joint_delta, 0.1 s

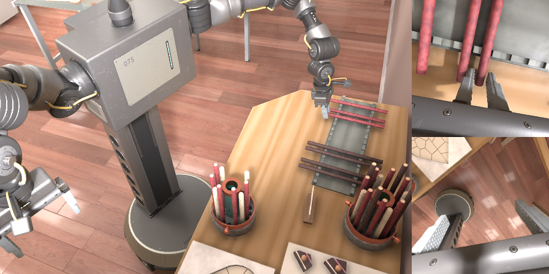R joints -13 140 18 102 -75 46 123, 420 -479 1248, 0 0 -100, 0 -100 0, 110. L joints 90 69 -123 99 -47 -15 -45, 465 534 825, 23 8 -97, 32 -95 0, 21. Torso joints 765. Base. Camera 901 -459 1813, -53 44 -73, 71 70 -10

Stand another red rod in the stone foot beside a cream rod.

L501501500500499501499479 B500500500
